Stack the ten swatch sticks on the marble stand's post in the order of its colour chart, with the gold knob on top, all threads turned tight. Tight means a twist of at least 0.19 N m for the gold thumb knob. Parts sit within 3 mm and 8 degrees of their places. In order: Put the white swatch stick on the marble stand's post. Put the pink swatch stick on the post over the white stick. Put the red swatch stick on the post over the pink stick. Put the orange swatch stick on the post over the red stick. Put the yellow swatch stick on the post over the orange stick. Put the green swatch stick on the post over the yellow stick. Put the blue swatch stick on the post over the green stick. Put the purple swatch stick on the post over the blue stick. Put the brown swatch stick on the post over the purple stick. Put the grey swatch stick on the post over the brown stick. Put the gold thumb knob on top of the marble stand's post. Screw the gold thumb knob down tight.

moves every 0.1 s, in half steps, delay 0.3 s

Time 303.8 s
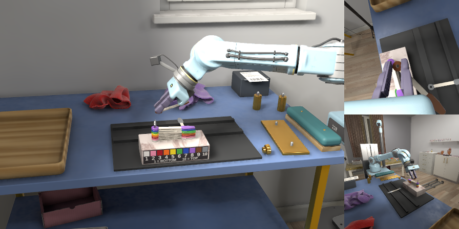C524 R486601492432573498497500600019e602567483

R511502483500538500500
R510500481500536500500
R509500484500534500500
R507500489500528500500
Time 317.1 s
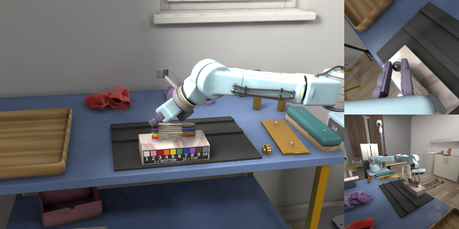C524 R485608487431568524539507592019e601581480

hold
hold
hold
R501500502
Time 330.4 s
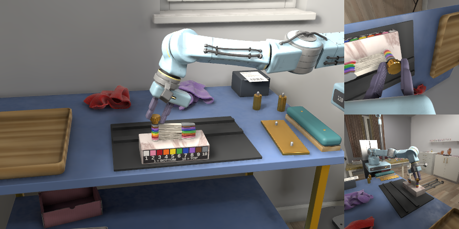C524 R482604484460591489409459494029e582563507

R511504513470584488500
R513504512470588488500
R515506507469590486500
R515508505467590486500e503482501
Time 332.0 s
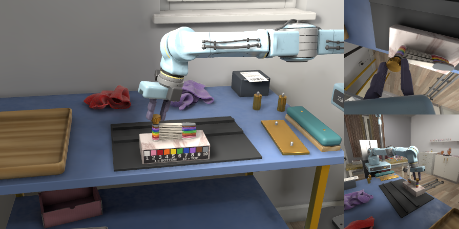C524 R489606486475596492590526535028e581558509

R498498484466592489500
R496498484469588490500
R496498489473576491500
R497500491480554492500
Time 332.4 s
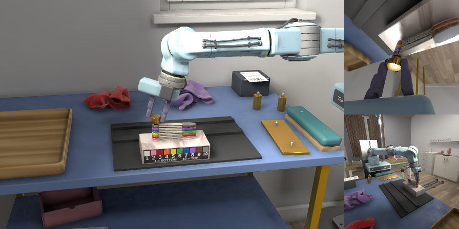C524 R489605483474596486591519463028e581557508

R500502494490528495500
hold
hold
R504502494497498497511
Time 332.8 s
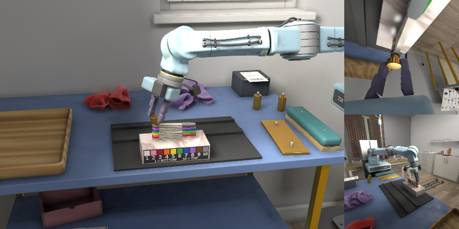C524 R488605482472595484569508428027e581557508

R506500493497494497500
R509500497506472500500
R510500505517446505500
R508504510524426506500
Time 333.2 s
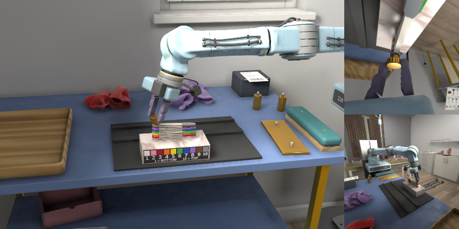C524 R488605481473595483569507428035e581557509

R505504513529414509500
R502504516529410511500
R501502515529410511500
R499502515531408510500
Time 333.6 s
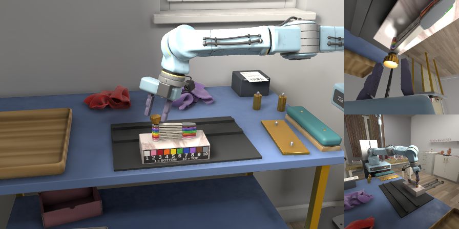C524 R490605483477596486595519474038e581557509

R495502517531408510500
R492500514529408511500
R491498510529408511500
R489498510529412511500
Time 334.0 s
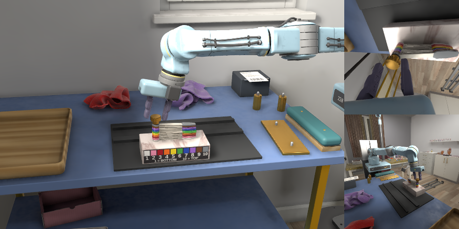C524 R489605486476597493587525543038e581557509

R488496509529414511500
R487496505529412511500e504508494
R485496501529412511500e503510497
R487498498529412511500
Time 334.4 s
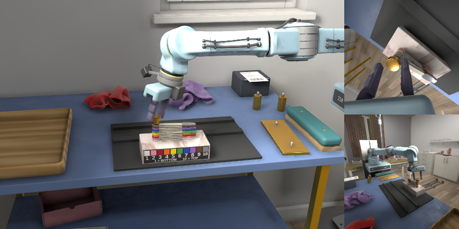C524 R487605488472596497538514591038e581558509

R487494498529410511500
R486494497529412509500
R487496494529412509500
R489496493527418509500
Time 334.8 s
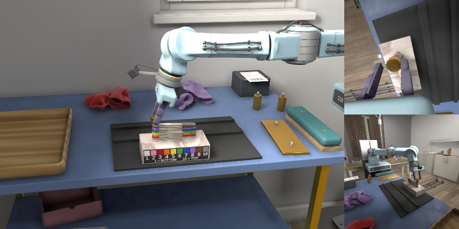C524 R484604488466594497473493596038e581559508

R494496489524428508500
R497498492517448506500
R501502496507474502500
R506504498494508496487
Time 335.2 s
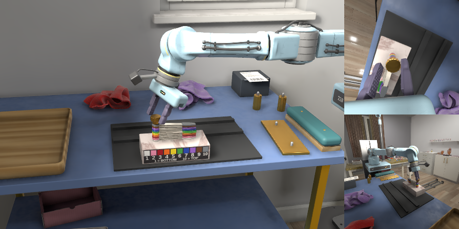C524 R482603487462592494425473561038e581559509

R506504504485540493500
R507506506478564491500
R508504505473580491500
R510506505472586489500
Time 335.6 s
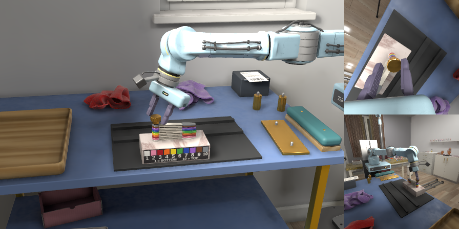C524 R483603487463593493426475563029e581559508

R511508502471588489500
R513510502468590488500
R514508497470590488500
R513508495470590488500
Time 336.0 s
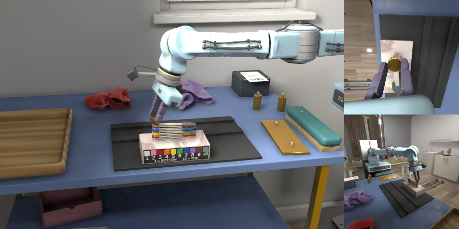C524 R484604488466594496477496597028e581558508

R512506493469590490500
R512506491469590490500
R511504490468590488500
R509502488468590488500
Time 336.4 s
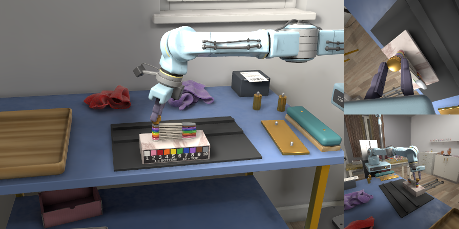C524 R487605488471596496542517589028e581558508

R506502487469592490500
R503502486469590492500
R502500487467592491500
R499500485467594491500
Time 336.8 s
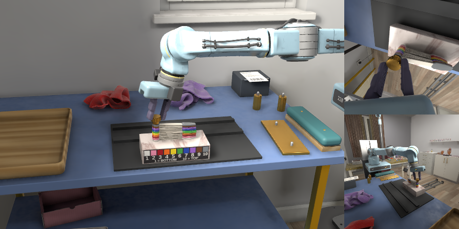C524 R489605486475597492589526538029e581558509

R497500486468596488500
R497500486468592488500
R497500491473580491500
R497502492478568491500
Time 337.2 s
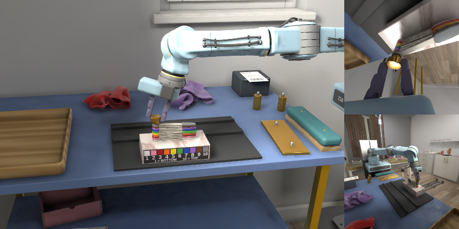C524 R489605483474596487592520466028e581557509

R499504496485542493500
R501504497
hold
hold
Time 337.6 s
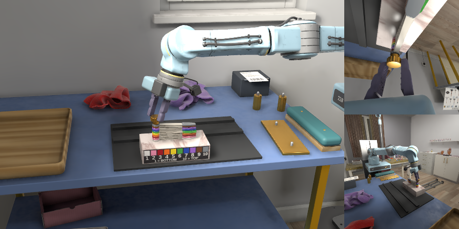C524 R487604482472595484565506425028e581556508

R505504496499498496511
R507502495499494496500
R509502497506472500500
R508500504517446505500
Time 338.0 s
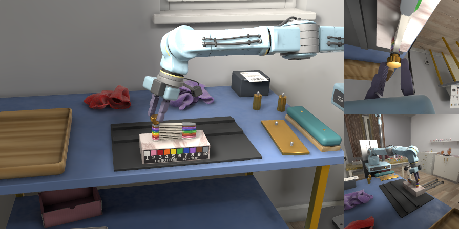C524 R488604482473595483565505424029e581557509

R508502510524424508500
R506502515529414511500
R505502513531408510500
R502504516531406510500
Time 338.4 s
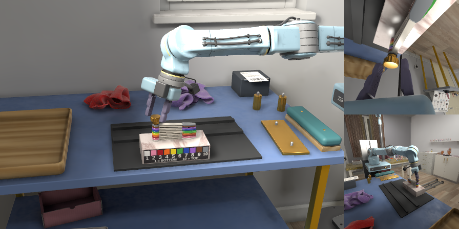C524 R489605482476596484583512445038e581557509

R498504518529408511500
R496500512529410511500
R494498513529410511500e502512495
R490498514529412511500e504508494
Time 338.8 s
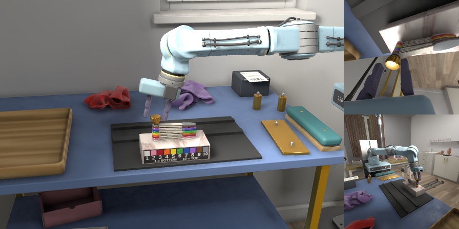C524 R490605485477597491594525523038e581557509

R490498508530410512500
R488498509529410511500
R487498505529410511500
R486496503529412511500
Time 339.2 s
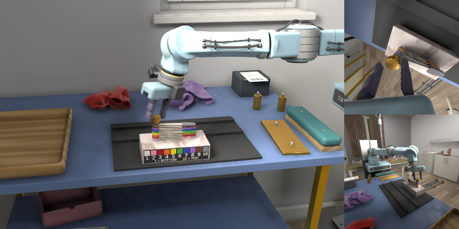C524 R488605488473596496556519580038e581558507

R485494501531410510500
R487494498529410511500
R487496498529410511500
R488494491529410511500
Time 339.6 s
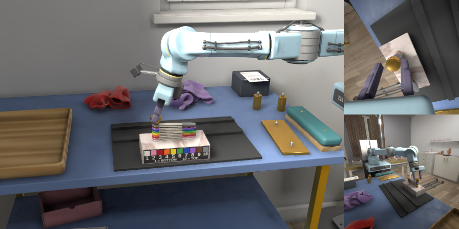C524 R485604488467595498492500600038e581559508

R488496491529416509500
R491496493524426508500
R495500493517446506500
R502502493507472502500
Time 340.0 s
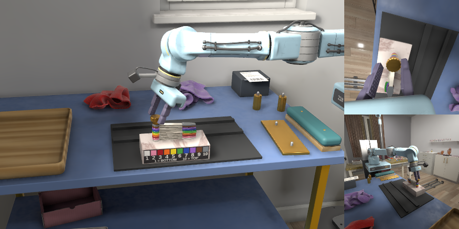C524 R482603487462593495434477572038e581559508

R505504496497504497487
R506504504487538494500
R507504506480562492500
R508504505473578491500
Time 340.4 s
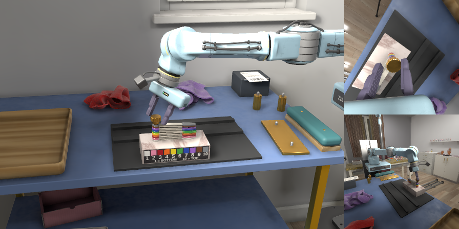C524 R482603486462592492421472554038e581559508

R510506505471588489500
R512508504470590488500
R513510502468590488500
R512510498470590488500
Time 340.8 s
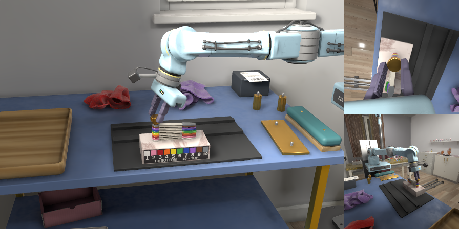C524 R484604488465593495459489591028e581558508

R513510495470592488500
R512508493469590490500
R512506491469590490500
R510504488466590489500
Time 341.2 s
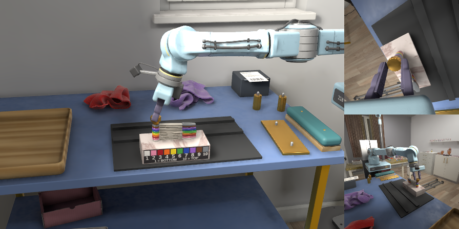C524 R486605488470595496525512596028e581558509

R508504486466590489500
R505502485469590490500
R503502486469592490500
R503500484467592491500
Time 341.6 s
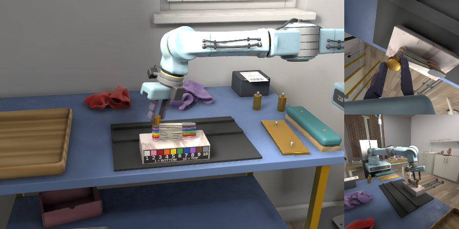C524 R488605487474596493579525555029e581557509

R500500483467592491500
R498500484469592490500
R494498485469592490500
R493500488471584489500
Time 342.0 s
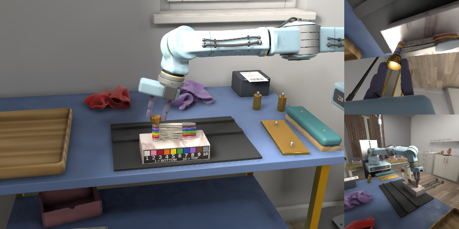C524 R489605484475596488596523486029e581557508

R495500491476570492500
R496502495485544495500
R499504496
hold
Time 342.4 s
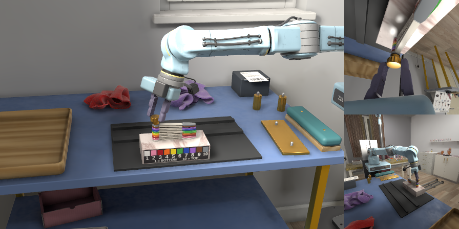C524 R488604482472595484570508429028e582556508

hold
R502504495497498497511
R504502494499494496500
R509504497506472500500
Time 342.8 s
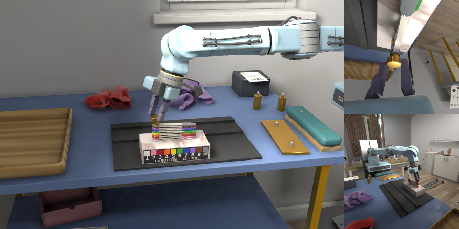C524 R488604482472595484564506424027e581556508

R508502505517446505500
R507500508524424508500
R506504515529412511500e501506496
R506504515529408511500e502506493
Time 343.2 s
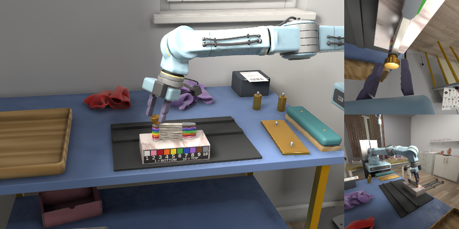C524 R489605481475595483575508434038e581556509

R503502514531408510500e501506497
R497500516531408510500
R495502515529408511500
R493500515529412511500
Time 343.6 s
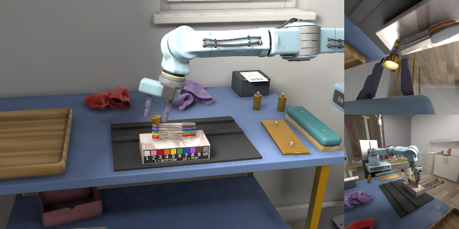C524 R490605484477597489597524504038e581557508

R491498512529412511500
R491498510529410511500
R486498509529410511500
R487496505529412511500
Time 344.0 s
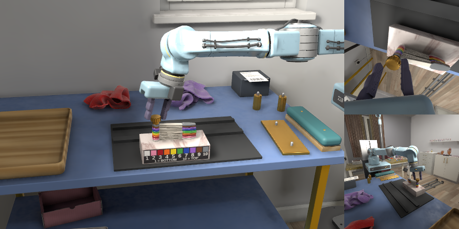C524 R489605487475597495569522569038e581558509

R487496505529412511500
R487496500529410511500
R486496497529412511500
R486496497529410511500
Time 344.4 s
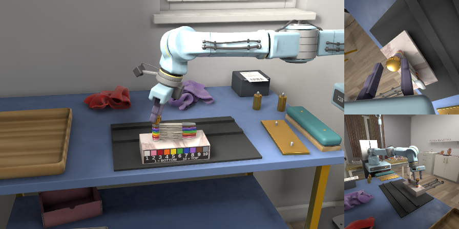C524 R486605489469595498509505599038e581558508

R487494494529410511500
R488494491529416509500
R491496493526426507500
R496500495517446506500
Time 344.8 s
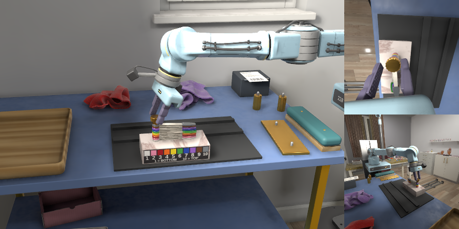C524 R483603488463593496446483582038e581559508

R504502492507472502500
R505504496497504497487
R504504505487536494500
R507504506478562493500
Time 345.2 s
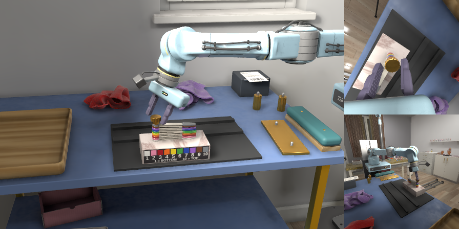C524 R482603486462592493419470551038e581559508

R508504505473578491500
R510504505471586489500
R511506502470590488500
R513506502470590488500
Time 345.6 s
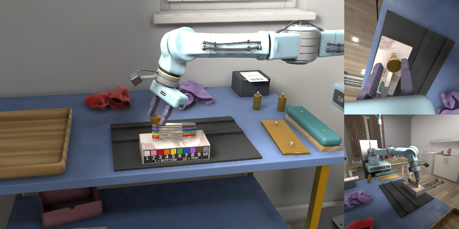C524 R483604487464593494446484582030e581559508

R513508500471588489500
R513506495471588489500
R512506493468590488500
R512504491467590491500
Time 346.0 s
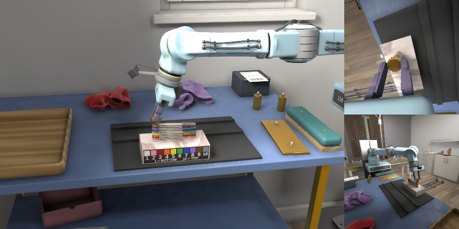C524 R486605488469595496508506599028e581558509

R511502490467590491500
R508500486469588490500
R505500485469590490505
R503500486467590491500
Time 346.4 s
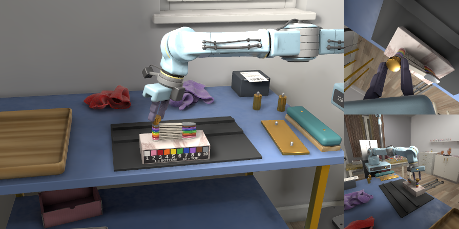C524 R488606487473596495563522575029e581558508

R501498485467592491500
R501498485467592491500
R498498484467594491500
R496496484468592488500
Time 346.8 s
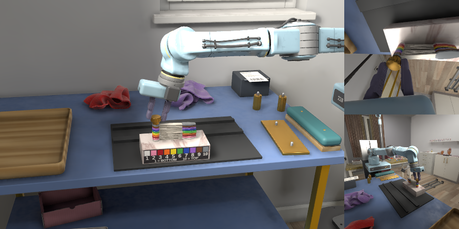C524 R489606485475596489597525505029e581557509

R493498488471584489500
R493498492476570492500
R496500495485544495507
hold
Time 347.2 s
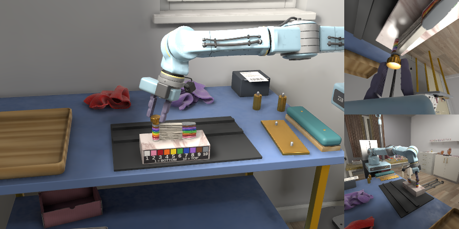C524 R488605482474595484578512439028e581557508

hold
R501504497499500498500
hold
hold
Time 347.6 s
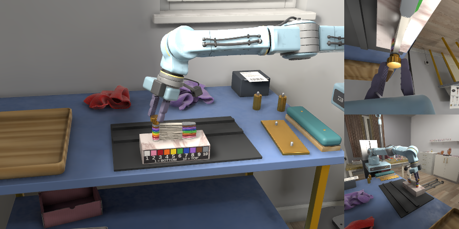C524 R488605482472595484565506424027e581556508

R502502495497498499511
R504502494499494498500
R509502497506470500500
R513502500517444505500
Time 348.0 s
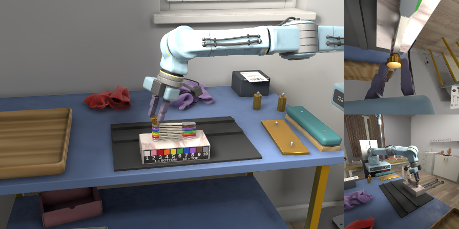C524 R488605482473595484564505424027e581557509

R512504504524424508500
R509502507529410511500
R502504516531408510500
R502502516531408510500e498512501
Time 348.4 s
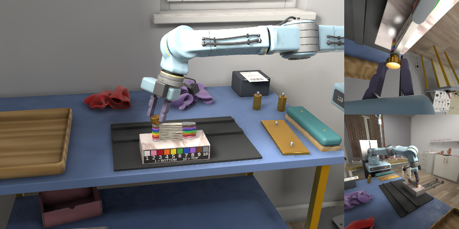C524 R490605482475596484587514452039e581556508

R500502517531408510500
R497502514529408511500
R492500514529410511500
R490500512529410511500
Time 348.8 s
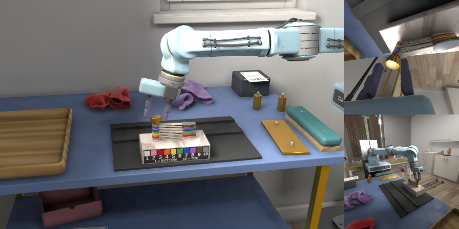C524 R490606485477597491594525523038e581558508

R489498510529410511500
R488496509529412511500
R489496504529412511500
R486496503529410511500
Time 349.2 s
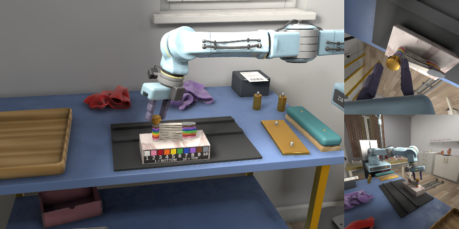C524 R488605488473596496556519581038e581558509

R485496501529410511500
R485496499529410511500
R488496496529410511500
R487494494529410511500
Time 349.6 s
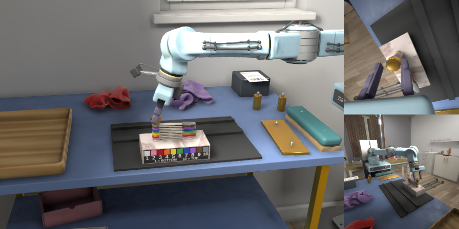C524 R485604489468595497492500600038e581559508

R489494493529416511500
R491496493525426510500
R497500491519444506500
R502502493509472501500
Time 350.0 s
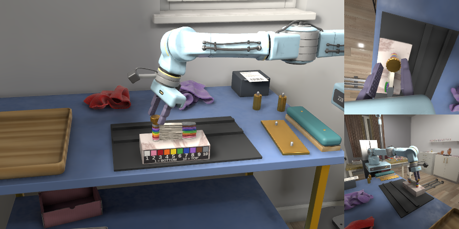C524 R482603488462593495435477572038e581559509

R504504499497504497487
R505502502485536495500
R507502506478562491500
R509504507475578490500
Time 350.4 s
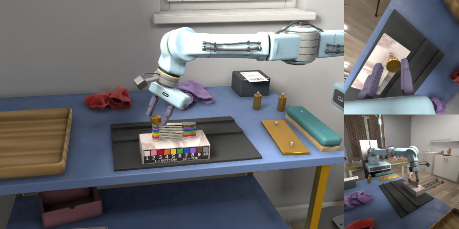C524 R482604486462592493420471552038e581559508

R511506507471586489500
R512508504471590489500
R513508502470592488500
R513508500468592488500
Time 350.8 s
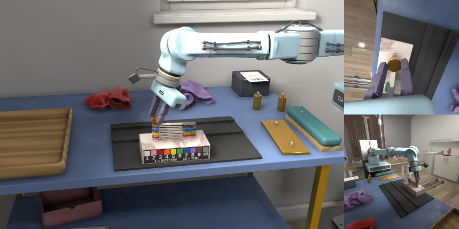C524 R484604488465593495459490591028e581559508

R514508497468590488500
R512506493469588490500
R512504491468590488500
R511504490468590488500
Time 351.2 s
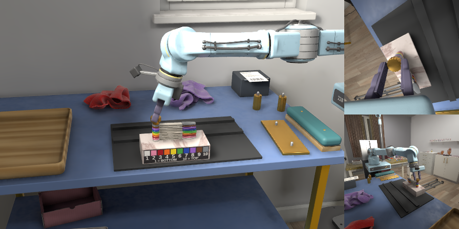C524 R486605488470595496525512596028e581558508

R508502486469590490500
R505500485469590490500
R503500486467590491500
R501500485467592491500
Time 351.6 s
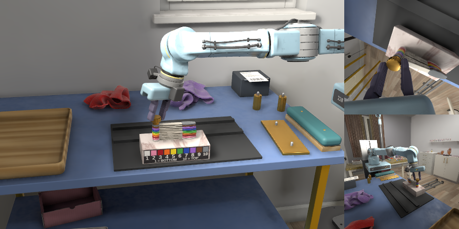C524 R489606487474596494580525555029e581558508

R501500485469592490500
R496498484469592490500
R494498485469592490500
R494498489471582491500
